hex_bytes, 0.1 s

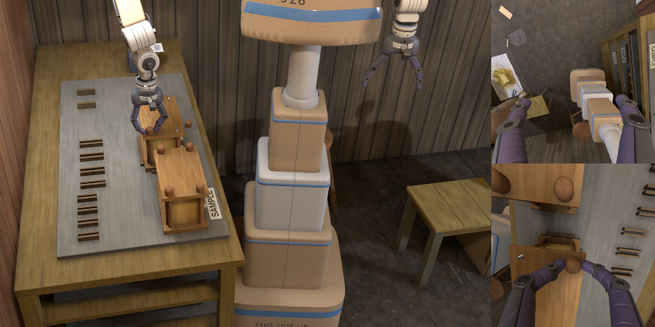R -245 1037 1503, 0 100 -1, -95 0 -30, 22, tips 0 -20 147, 0 19 147. L 424 787 1394, 0 100 0, -100 0 1, 126, tips 0 75 146, 0 -74 147. Base. Camera 1205, 3 61 79, 100 -4 0

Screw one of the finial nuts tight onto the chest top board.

80380780B8027FE89FF2D8007EF7F58008177F5800800800800800800000800800800800800800800800800
